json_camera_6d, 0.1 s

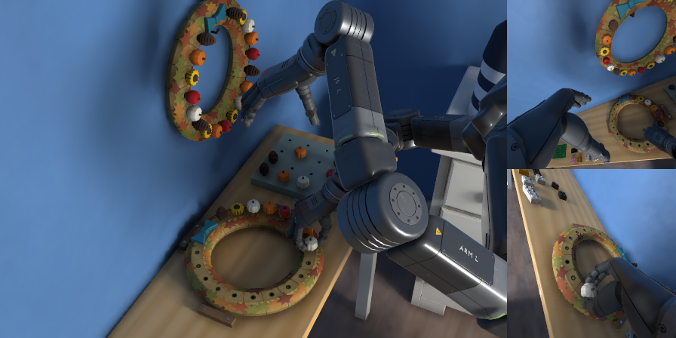R 134 171 1415, 5 75 66, -98 17 -12, 25, tips 15 26 124, 24 66 125, 5 66 125, -10 43 56, -22 42 51. L 52 -96 1098, 5 75 66, 97 12 -21, 96, tips 15 12 123, 21 -106 124, 4 -106 125, -13 -107 122, -28 -104 102. Base. Camera 1139, -5 -75 -66
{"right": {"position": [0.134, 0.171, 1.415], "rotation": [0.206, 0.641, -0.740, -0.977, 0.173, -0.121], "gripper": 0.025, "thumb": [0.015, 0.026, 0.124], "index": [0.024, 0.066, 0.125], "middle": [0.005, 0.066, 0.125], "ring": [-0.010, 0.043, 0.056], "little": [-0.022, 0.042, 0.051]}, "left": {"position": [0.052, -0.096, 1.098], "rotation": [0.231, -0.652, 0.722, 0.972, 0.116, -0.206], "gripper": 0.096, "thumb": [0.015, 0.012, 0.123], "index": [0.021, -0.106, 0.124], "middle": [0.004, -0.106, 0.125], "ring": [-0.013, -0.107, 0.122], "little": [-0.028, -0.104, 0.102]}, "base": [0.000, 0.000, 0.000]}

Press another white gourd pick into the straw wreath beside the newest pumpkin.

{"right": {"position": [0.135, 0.175, 1.418], "rotation": [0.206, 0.640, -0.741, -0.977, 0.174, -0.122], "gripper": 0.010, "thumb": [0.017, 0.053, 0.114], "index": [0.022, 0.052, 0.121], "middle": [0.006, 0.052, 0.120], "ring": [-0.010, 0.043, 0.056], "little": [-0.022, 0.042, 0.051]}, "left": {"position": [0.053, -0.096, 1.098], "rotation": [0.231, -0.652, 0.722, 0.972, 0.116, -0.206], "gripper": 0.096, "thumb": [0.015, 0.012, 0.123], "index": [0.021, -0.106, 0.124], "middle": [0.004, -0.106, 0.125], "ring": [-0.013, -0.107, 0.122], "little": [-0.028, -0.104, 0.102]}, "base": [0.000, 0.000, 0.000]}
